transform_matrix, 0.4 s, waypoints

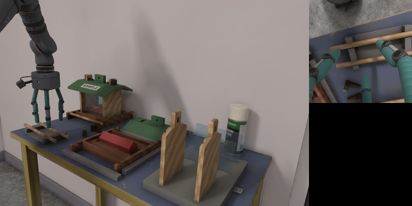R 399 276 55, 0 -1 -100, -78 62 0, 87. Base. Camera 295 -697 385, 51 82 -26, 86 -51 5
matrix: -0.622 -0.783 -0.004 0.399 -0.783 0.622 -0.008 0.276 0.009 -0.002 -1.000 0.055; gripper: 0.087
base: 0.000 0.000 0.000

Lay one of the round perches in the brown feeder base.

matrix: -0.626 -0.780 -0.002 0.361 -0.780 0.626 -0.006 0.313 0.006 -0.002 -1.000 0.049
